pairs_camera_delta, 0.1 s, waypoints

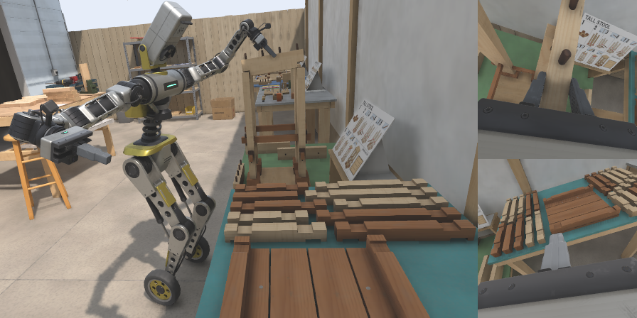R -309 -2 718, 93 35 -10, -23 34 -91, 0. L 186 -553 1663, 69 72 8, -11 22 -97, 38. Base. Camera 855, -8 -93 -35

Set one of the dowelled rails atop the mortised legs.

R: position x=+0 y=+0 z=+0 | L: position x=+0 y=+2 z=+1 rotation rx=+1.7 ry=+0.0 rz=-0.3 grip=-10
